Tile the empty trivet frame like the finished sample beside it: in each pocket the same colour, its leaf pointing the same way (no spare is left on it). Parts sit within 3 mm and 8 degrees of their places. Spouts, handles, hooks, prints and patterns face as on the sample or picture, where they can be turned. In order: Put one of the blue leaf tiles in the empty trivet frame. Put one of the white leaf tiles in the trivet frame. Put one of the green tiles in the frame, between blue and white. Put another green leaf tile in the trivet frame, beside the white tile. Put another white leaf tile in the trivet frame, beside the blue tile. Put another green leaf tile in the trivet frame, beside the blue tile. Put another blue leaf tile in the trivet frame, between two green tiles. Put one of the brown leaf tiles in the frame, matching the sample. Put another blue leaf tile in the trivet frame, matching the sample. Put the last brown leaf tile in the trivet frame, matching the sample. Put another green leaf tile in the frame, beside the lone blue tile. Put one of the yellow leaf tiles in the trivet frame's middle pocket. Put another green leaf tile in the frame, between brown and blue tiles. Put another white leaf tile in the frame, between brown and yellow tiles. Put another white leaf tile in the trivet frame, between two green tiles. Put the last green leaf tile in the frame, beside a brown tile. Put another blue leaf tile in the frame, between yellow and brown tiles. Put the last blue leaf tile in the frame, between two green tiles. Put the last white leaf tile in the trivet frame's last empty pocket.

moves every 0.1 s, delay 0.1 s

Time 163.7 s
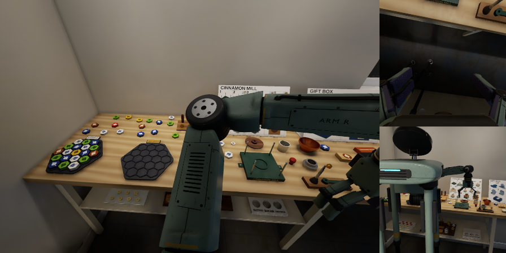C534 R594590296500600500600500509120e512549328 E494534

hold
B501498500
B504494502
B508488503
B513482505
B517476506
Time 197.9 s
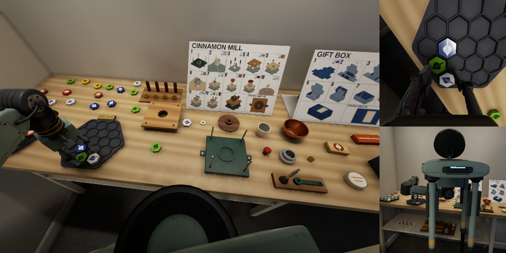C552 R405621316500600500559500581050e410566226 E490552

R552496510500506499500e498493512
R553498510500507499500e497496516
R552500510500507499500e496499518
R552500510500507499500e497495523
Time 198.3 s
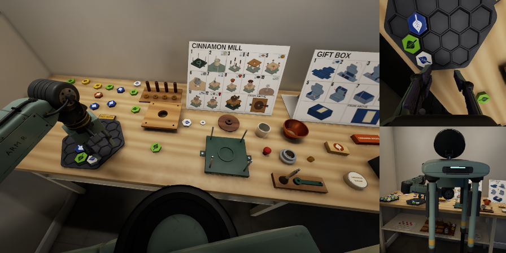C552 R426619320500600500566500575050e409563232 E490552

R552500510500507499500
R552500510500507500500
R552502510500507500500
R550504510500506499500e499497536
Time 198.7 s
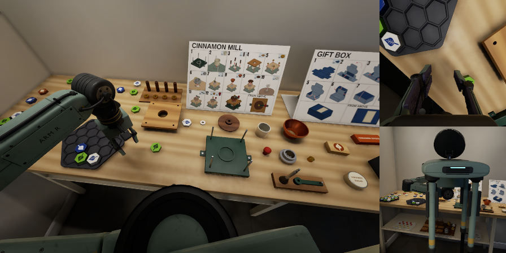C552 R448619324499600500573501568050e408561245 E490552

R542506509500506499500e500497532
R533507507500505499500
R521508504500504499500
R511507502
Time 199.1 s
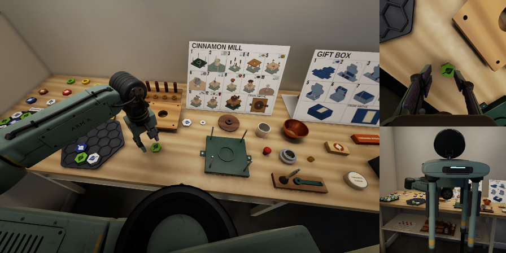C552 R464622327500600500578500562050e408561257 E490552

R504504501
hold
hold
R500500500500501500500
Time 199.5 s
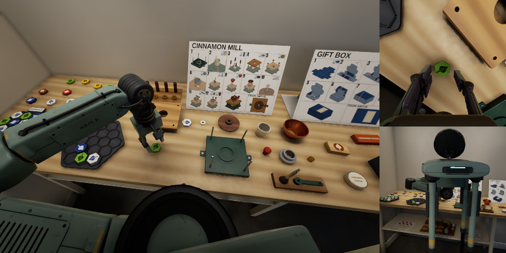C552 R465623327500600500579500561050e408561257 E490552

hold
hold
R499507500
R498514500
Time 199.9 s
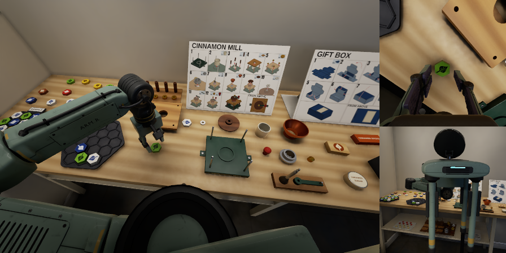C552 R465624328500600500579500561050e408562258 E490552

R499516500
R500513500
R500509500
R500505500500500500480
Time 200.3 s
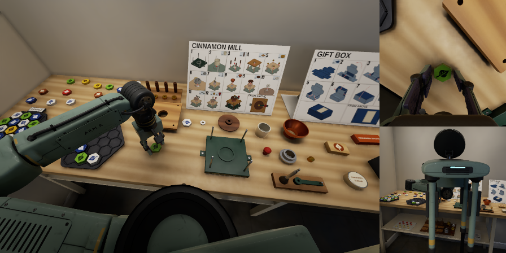C552 R465629328500600500579500561050e408565258 E490552

hold
hold
hold
hold
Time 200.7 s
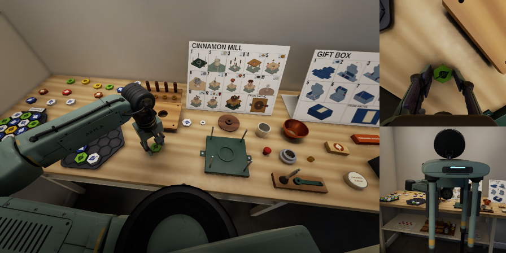C552 R465630328500600500579500561050e408565258 E490552

hold
hold
hold
hold
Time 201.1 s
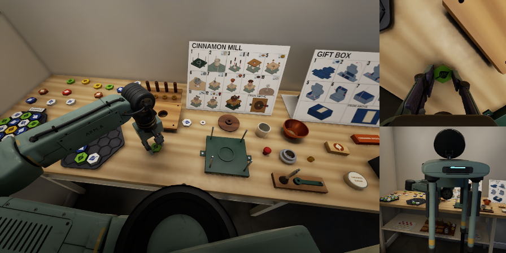C552 R465630327500600500579500561039e408565258 E490552

hold
R500499500
R499495500
R497490500500501500500
R491484499500507500500
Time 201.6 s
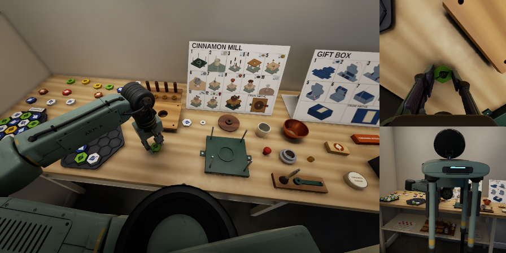C552 R465628327500600500580500560039e408564257 E490552

R485480498500515500500e500492486
R475480498500524500500e499496480
R468483497500531500500e499502478
R462488497500536500500e499508477
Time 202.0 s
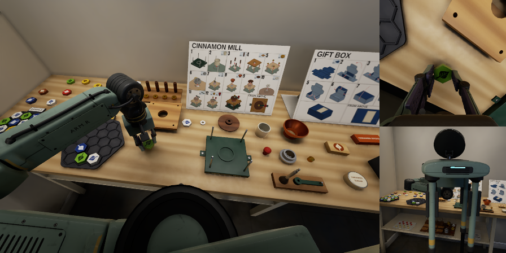C552 R455620327501600500594499533039e407564250 E490552

R460493497500538501500e499510478
R459497497500540501500e499513479
R459499496500540501500e500512481
R459500496500540501500e500512482
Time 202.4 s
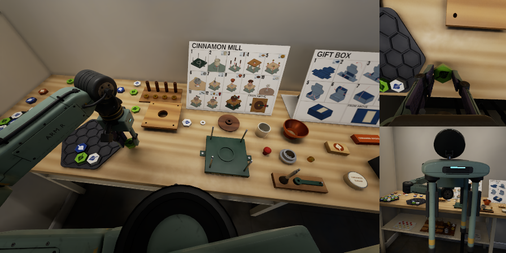C552 R439618325501600500598499479039e407568241 E490552

R460501497500540501500e501509487
R460502497500540500500e501508488
R461504497500539500500
R467504497500535501500
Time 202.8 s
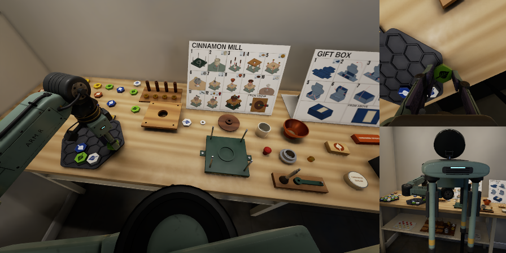C552 R423619324501600500573499431039e407573236 E490552

R474506497500531501500
R485505499500523501500
R492505500500514501500
R497503500500507500500
